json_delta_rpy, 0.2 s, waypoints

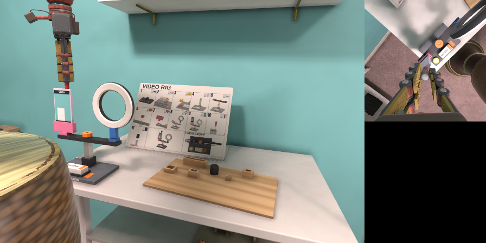R 500 184 1104, 2 0 -100, -73 -68 -1, 16. Camera -148 -388 1142, 94 27 -22, 28 -96 3

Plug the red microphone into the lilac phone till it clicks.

{"arm": {"position": {"x": -3.1, "y": -0.7, "z": -9.4}, "rotation": {"roll": -0.3, "pitch": 0.8, "yaw": -0.1}, "grip": 0.06}}
